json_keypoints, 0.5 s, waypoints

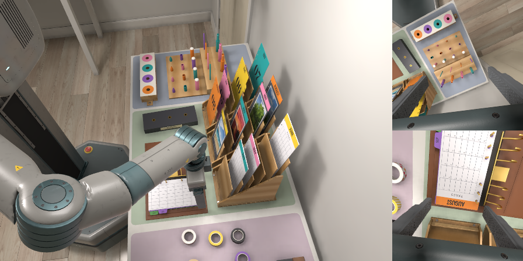R 644 -159 38, 6 1 -100, -29 96 -1, 110. L 504 420 420, 0 0 -100, 0 100 0, 128. Camera 745 -536 909, -14 55 -82, 98 18 -5
{"right": {"points": [637.1, -160.3, 157.8, 662.9, -221.6, 38.5, 624.7, -97.0, 37.5]}, "left": {"points": [503.8, 420.5, 540.0, 503.6, 494.3, 419.9, 503.6, 346.3, 420.0]}}

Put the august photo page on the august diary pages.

{"right": {"points": [604.4, -105.1, 309.3, 697.6, -145.4, 218.0, 659.6, -20.8, 217.1]}, "left": {"points": [502.8, 420.0, 540.4, 502.8, 494.1, 420.4, 502.8, 346.1, 420.4]}}
